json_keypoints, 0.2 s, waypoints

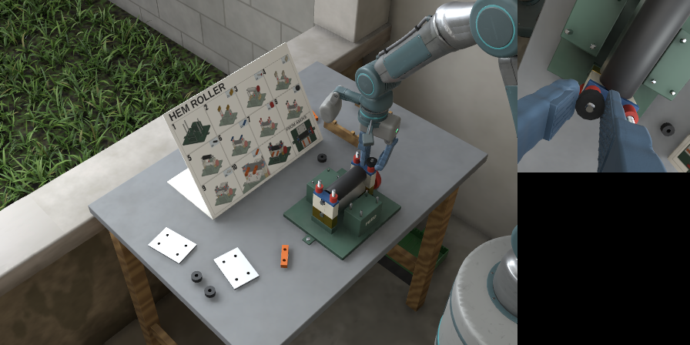R 504 -15 150, 0 0 -100, 95 33 0, 25. Base. Camera -177 817 1189, 56 -42 -72, -62 -78 -3
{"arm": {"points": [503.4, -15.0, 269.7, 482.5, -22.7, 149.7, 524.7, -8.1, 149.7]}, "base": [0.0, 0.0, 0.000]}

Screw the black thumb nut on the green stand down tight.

{"arm": {"points": [502.0, -13.4, 269.3, 493.3, -18.5, 149.3, 510.6, -8.2, 149.3]}, "base": [-0.1, -0.1, 0.000]}
